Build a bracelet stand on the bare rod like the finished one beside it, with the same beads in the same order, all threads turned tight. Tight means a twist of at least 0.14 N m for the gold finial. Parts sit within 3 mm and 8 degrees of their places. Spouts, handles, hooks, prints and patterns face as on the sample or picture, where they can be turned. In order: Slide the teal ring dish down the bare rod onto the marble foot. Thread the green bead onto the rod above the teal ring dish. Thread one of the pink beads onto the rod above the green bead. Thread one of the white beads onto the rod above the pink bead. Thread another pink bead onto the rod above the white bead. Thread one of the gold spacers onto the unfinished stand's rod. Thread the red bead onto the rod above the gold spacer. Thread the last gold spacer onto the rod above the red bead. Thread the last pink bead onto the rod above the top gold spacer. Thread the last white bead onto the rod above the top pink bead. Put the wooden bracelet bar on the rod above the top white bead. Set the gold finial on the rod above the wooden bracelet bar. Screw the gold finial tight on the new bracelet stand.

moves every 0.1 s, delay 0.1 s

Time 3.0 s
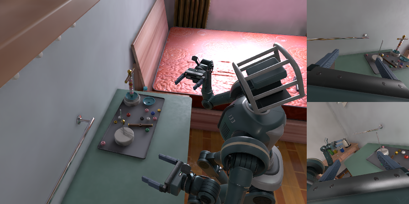C543 R538677469434513426429522567110e593744510 L494680352415513551552516584110e565743311

B503510500
B502506500
hold
B500501500
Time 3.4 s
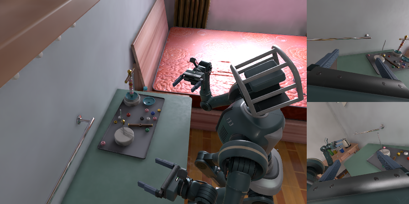C543 R535677465434513426429522567110e590744506 L491680349415513551552516584110e562743307

B500501500
B501503500
B501504500
B501504500
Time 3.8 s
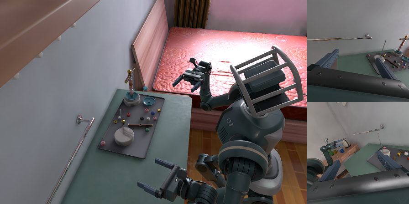C543 R535677465434512426429522567110e589744506 L491680348415513551552516584110e561743307

B501505500
B502506500
B502507500
B502507500
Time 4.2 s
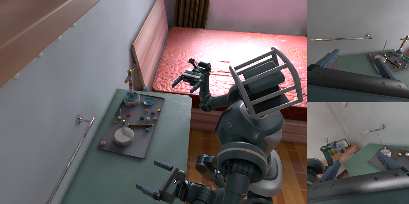C543 R533677463434513426429522567110e588744504 L489680346415513551552516584110e560743305

B502508500
B503509500
B503509500
B503509500
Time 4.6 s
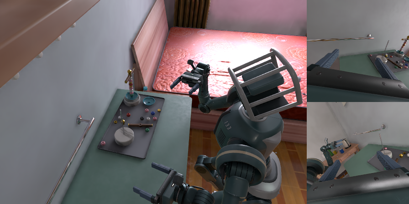C543 R531677460434513426429522567110e586744501 L487680343415513551552516584110e558743302

B503510500
B503511500
B503511500
B503511500
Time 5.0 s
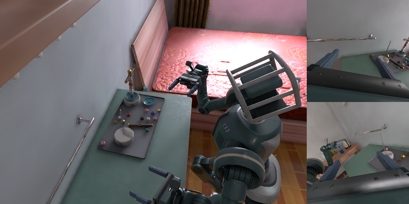C543 R529677456434513426429522567110e583744498 L484680340415514551552516584110e555743299

B503510500
B503510500
B503511500
B503511500
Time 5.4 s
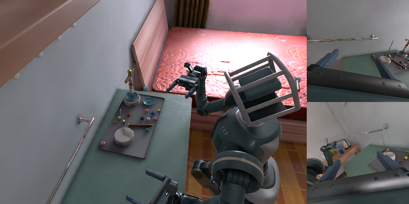C543 R526677453434512426429522567110e581744494 L482680336415513551552516584110e553743295

B503510500
B503510500
B503510500
B503509500
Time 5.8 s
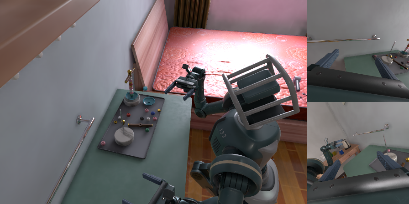C543 R523677449434512426429522567110e578744490 L479680333415513551552516584110e550743291

B502508500
B502508500
B502507501
B502506501
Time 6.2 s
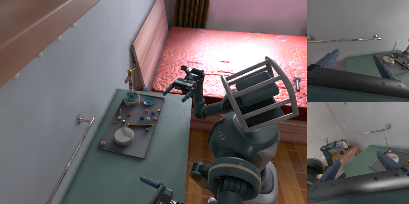C543 R521677446434513426429522567110e576744487 L477680330415513551552516584110e548743288

B502505500
B502505499
B501504500
B501503500
